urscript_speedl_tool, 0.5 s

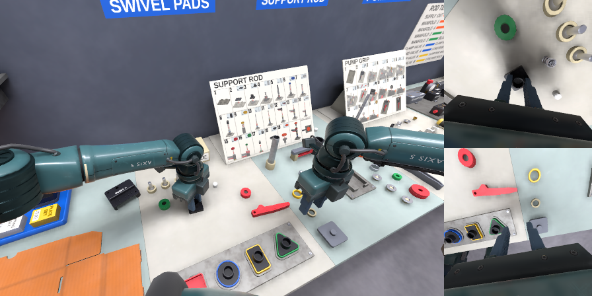R 220 429 285, 0 100 -1, 91 0 41, 35. L -82 513 352, -1 100 0, 45 0 89, 24. Base. Camera 536, 0 65 76, 100 0 0

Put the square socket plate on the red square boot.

speedl(in_tool([0.000, 0.000, 0.000, 0.00, 0.00, 0.00]), a=5) # right
rq_move(173) # right
speedl(in_tool([-0.031, -0.067, -0.078, -0.01, 0.01, -0.06]), a=5) # left
rq_move(222) # left
set_base([0.000, 0.000, 0.000])
